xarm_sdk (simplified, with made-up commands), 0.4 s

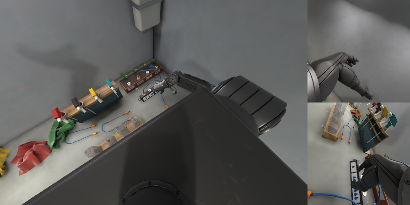R 392 -269 121, 5 -4 -100, 54 84 -1, 18, tips 12 18 104, 13 61 105, 5 36 62, -8 34 56, -18 33 50. L 434 281 710, 77 -56 -31, -60 -80 -3, 81, tips 13 10 103, 18 -89 104, 3 -89 105, -11 -90 102, -24 -88 86. Base. Head -34 66. Camera 101 -33 783, 34 -23 -91, -56 -83 0
right.set_servo_cartesian([391.8, -269.2, 121.3, -179.4, 3.4, 147.6])
right.set_gripper_position(186)
right.move_thumb(12.4, 18.3, 104.3)
right.move_index(12.8, 61.1, 105.2)
right.move_middle(4.8, 36.0, 62.3)
right.move_ring(-8.1, 33.7, 55.7)
right.move_little(-18.0, 32.5, 50.1)
left.set_servo_cartesian([434.5, 280.5, 710.0, -173.8, -72.1, -42.5])
left.set_gripper_position(850)
left.move_thumb(12.6, 10.3, 103.3)
left.move_index(17.7, -89.0, 104.3)
left.move_middle(3.3, -89.5, 105.3)
left.move_ring(-10.6, -90.1, 102.1)
left.move_little(-23.7, -87.9, 85.7)
base.move(0.0, 0.0, 0.0)
head.move(-34.0, 65.8)

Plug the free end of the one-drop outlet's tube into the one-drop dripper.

right.set_servo_cartesian([351.3, -296.1, 90.7, -179.6, -14.6, 158.2])
right.set_gripper_position(189)
right.move_thumb(12.4, 18.2, 104.3)
right.move_index(12.7, 61.1, 105.1)
right.move_middle(4.7, 36.1, 62.5)
right.move_ring(-8.1, 33.5, 55.4)
right.move_little(-17.7, 32.8, 49.5)
left.set_servo_cartesian([434.3, 280.8, 709.9, -174.1, -72.1, -42.3])
base.move(0.1, 0.0, 0.0)
